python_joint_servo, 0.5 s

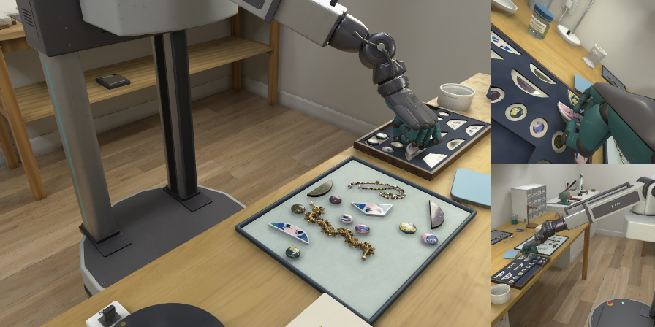R joints -27 67 104 -29 -34 46, 647 261 770, 4 0 -100, 100 1 4, 2, tips 18 32 103, 18 64 105, 7 33 70, -8 29 65, -17 31 57. Torso joints 697. Base. Camera 989 -553 1234, -63 57 -53, 67 74 0
arm.servo_j([-0.469, 1.165, 0.104, -0.514, -0.592, 0.804])
arm.gripper.move(0.002)
arm.move_thumb(0.018, 0.032, 0.103)
arm.move_index(0.018, 0.064, 0.105)
arm.move_middle(0.007, 0.033, 0.070)
arm.move_ring(-0.008, 0.029, 0.065)
arm.move_little(-0.017, 0.031, 0.057)
torso.move(0.697)
base.move(0.000, 0.000, 0.000)

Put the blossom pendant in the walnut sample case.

arm.servo_j([-0.469, 1.153, 0.107, -0.529, -0.585, 0.824])
arm.gripper.move(0.000)
arm.move_thumb(0.018, 0.036, 0.101)
arm.move_index(0.019, 0.057, 0.101)
arm.move_ring(-0.009, 0.029, 0.063)
arm.move_little(-0.016, 0.031, 0.058)
